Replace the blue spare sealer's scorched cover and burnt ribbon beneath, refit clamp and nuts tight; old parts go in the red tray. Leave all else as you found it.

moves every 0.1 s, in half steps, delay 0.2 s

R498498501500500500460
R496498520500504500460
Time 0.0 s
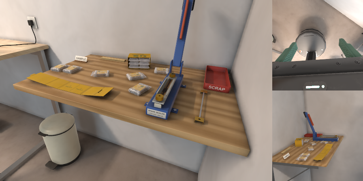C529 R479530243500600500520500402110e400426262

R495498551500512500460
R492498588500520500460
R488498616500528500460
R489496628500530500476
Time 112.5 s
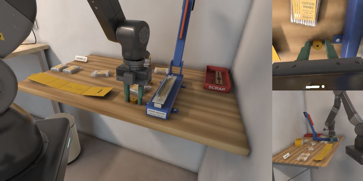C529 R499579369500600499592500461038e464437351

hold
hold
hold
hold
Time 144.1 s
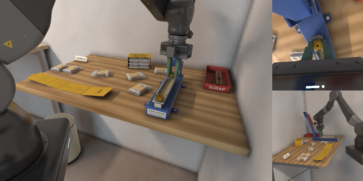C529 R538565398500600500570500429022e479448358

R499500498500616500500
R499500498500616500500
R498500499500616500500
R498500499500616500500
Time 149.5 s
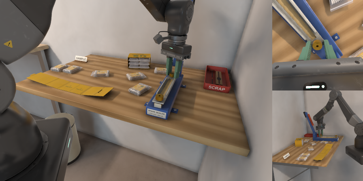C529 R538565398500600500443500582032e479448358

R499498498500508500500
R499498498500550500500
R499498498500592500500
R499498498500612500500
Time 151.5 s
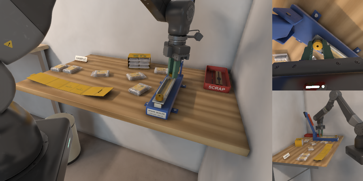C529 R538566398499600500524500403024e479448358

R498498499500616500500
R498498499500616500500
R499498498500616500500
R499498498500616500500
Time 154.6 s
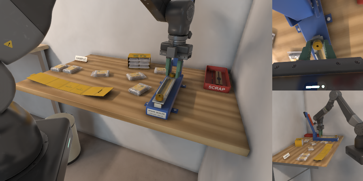C529 R538566398500600500587500450032e479448358

R498498499500384500500
R499498498500384500500
R499498498500384500500
R499498498502384501500
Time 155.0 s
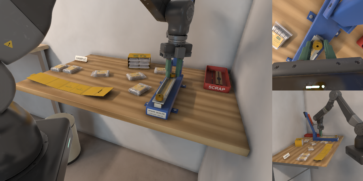C529 R538565398500600499594500534032e479448359

R499498498502384501500
R499498498500384500500
R499498498501384498500
R499498498500384500500
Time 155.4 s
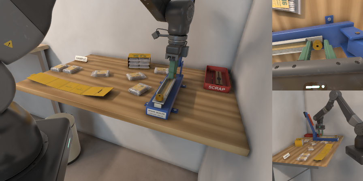C529 R538566398500600500534500594032e479448358

R499498498500392500500
R498500499500432500500
hold
R499498498
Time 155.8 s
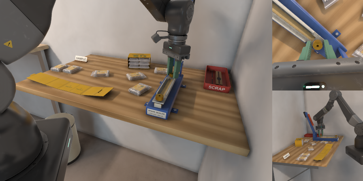C529 R538566398500600500452501588032e479448358

hold
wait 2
R499498498502500501468
hold
R499498498500500500500
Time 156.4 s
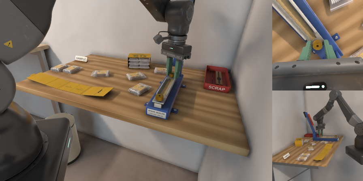C529 R538566398500600499443501582032e479448358

hold
hold
hold
R499498498500526500500
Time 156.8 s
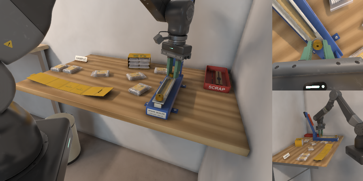C529 R538566398500600500443500582024e479448358

R499498498500572500500
R499498498500604500500
R499498498500614500500
R499498498500616500500
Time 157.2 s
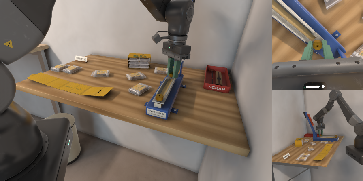C529 R538566398500600500456500590023e479448358

R499498498500616500500
R498498499500616500500
R498498499500616500500
R498498499500616500500
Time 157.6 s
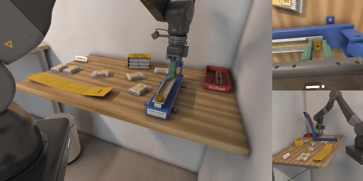C529 R538566398500600500549500587023e479448358

R498498499500616500500
R498498499500616500500
R498498499500616500500
R498498499500616500500
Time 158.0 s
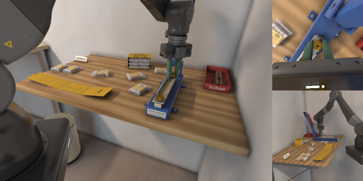C529 R538566398500600500598500519023e479448358

R498498499500616500500
R498498499500616500500
R498498499500616500500
R498498499500616500500
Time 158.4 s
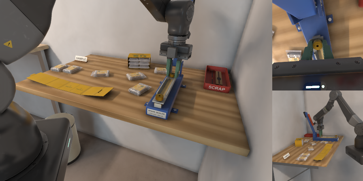C529 R538566398500600500578500437023e479448358

R498498499500616500500
R499498498500616500500
R499498498500616500500
R499498498500616500500
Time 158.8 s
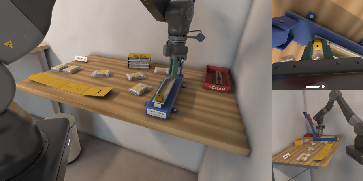C529 R538566398500600500502500400023e479448358

R499498498500616500500
R499498498500616500500
R499498498500616500500
R499498498500590500500
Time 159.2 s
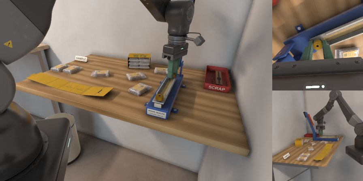C529 R538566398500600500433500426023e479448358

R499498498500544500500
R499498498500512500500
hold
hold
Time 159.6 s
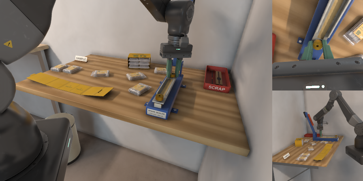C529 R538566398500600500400500490023e479448358

R499498498500500500510
R499498498500500500508
hold
hold
hold
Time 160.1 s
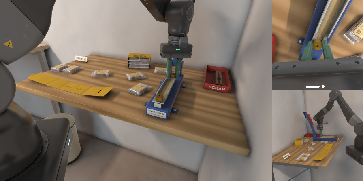C529 R538566398500600500400500491033e479448358

hold
R499498498500474500500
R498498499500430500500
R498498499500398500500
R499498498500388500500
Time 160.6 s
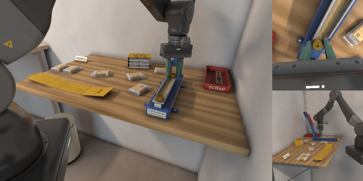C529 R538566398500600500403500477031e479448358

R499498498500386500500
R499498498500386500500
R499498498502386501500
R499498498502386501500
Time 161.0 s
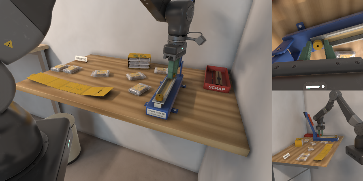C529 R538566398500600500452500412031e479448358

R499498498500386500500
R499498498500386500500
R499498498500386500500
R499498498500386500500
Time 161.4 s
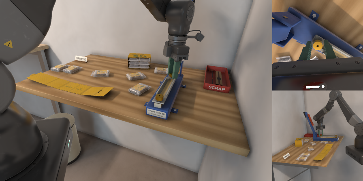C529 R538566398499600500535500406031e479448358

R498498499500386500500
R498498499500388500500
R499500498500388500500
R499500498500386500500
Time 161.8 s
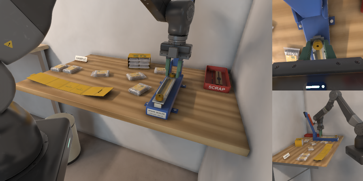C529 R538566398499600500594500465031e479448359

R499498498502386501500
R499498498502386501500
R499498498501386498500
R499498498501386498500
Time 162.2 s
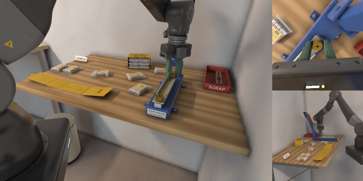C529 R538566398499600500588501547031e479448359

R499498498500386500500
R499498498500388500500
R499498498500412500500
R499498498500456500500
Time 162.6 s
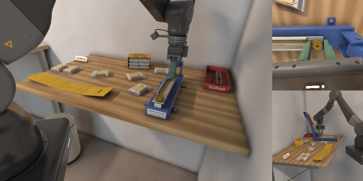C529 R538566398500600499522500598031e479448359

R499498498
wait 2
R498498499500500500468
hold
R499498498
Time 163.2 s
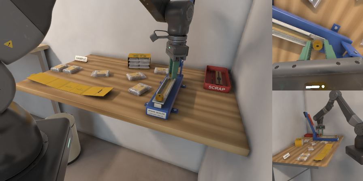C529 R538566398500600499492501600031e479448359

hold
hold
hold
R499498498502526501500
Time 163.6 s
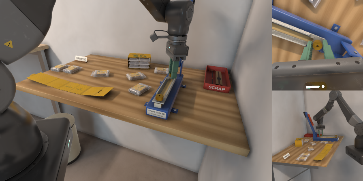C529 R538566398500600499492501600024e479448359

R499498498500570500500
R499498498500600500500
R499498498500608500500
R499498498500610500500
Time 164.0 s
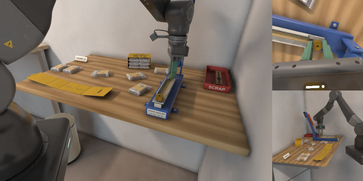C529 R538566398500600500507500600023e479448358

R499498498500610500500
R499498498500610500500
R499498498500612500500
R499498498500612500500
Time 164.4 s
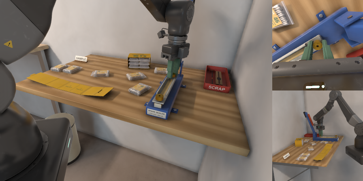C529 R538566398500600500583500555023e479448358

R499498498498610499500
R498498499498610499500
R498498499500610500500
R498498499500610500500
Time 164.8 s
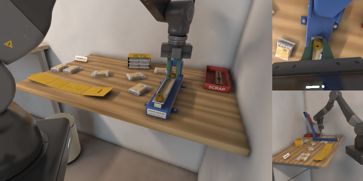C529 R538566398500600500597500476023e479448358

R499498498500610500500
R499498498501610498500
R499498498501612498500
R498498499500600500500
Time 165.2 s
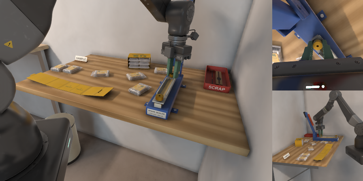C529 R538566398499600500548500412023e479448359

R498498499500580500500
R498498499500568500500
R498498499500564500500
R499498498501562498500
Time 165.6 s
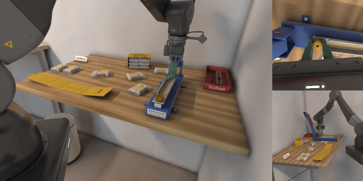C529 R538566398500600500479500402022e479448359

R499498498501562498500
R499498498502550501500
R499498498502528501500
hold
